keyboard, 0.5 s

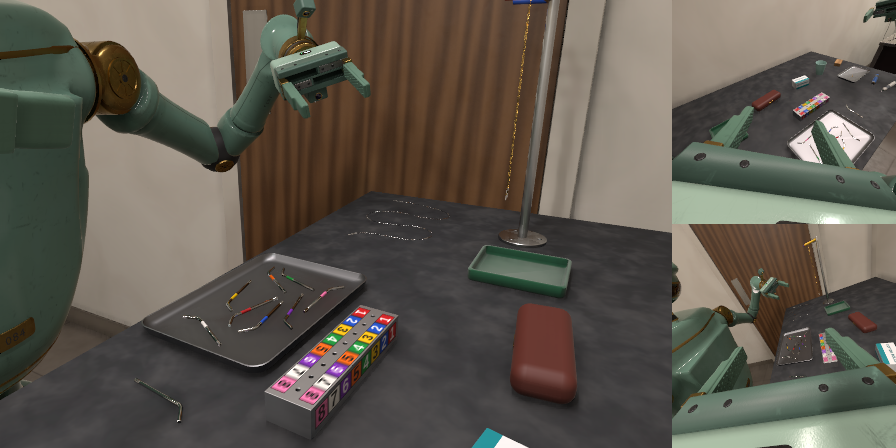R -170 15 213, 30 16 94, 93 17 -33, 110. L -3 60 717, 38 36 -85, -91 28 -29, 82. Camera 308, 0 33 94, 100 0 0

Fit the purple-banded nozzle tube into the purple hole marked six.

L> d5 f76 s57 i15 q3 j13 x41
